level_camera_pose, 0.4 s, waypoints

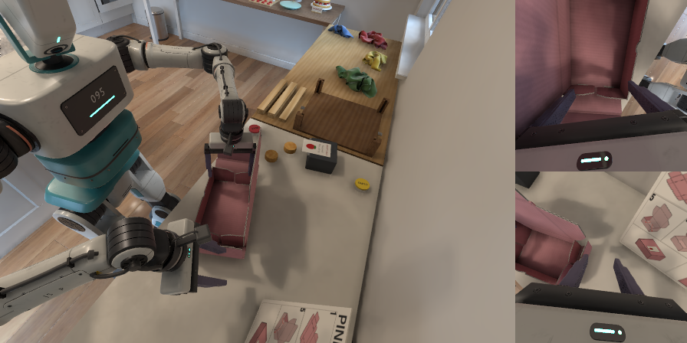R -45 585 188, 46 88 16, 9 13 -99, 62. L -46 651 533, -3 100 0, -99 -3 -12, 128. Base. Camera 740, 6 77 64, 100 -8 0
R489646297546588516509513401062 L488663383497600500401497488128 B500500500

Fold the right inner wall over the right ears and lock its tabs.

R491668295552580531510530405062 L489666383498600500401498488128
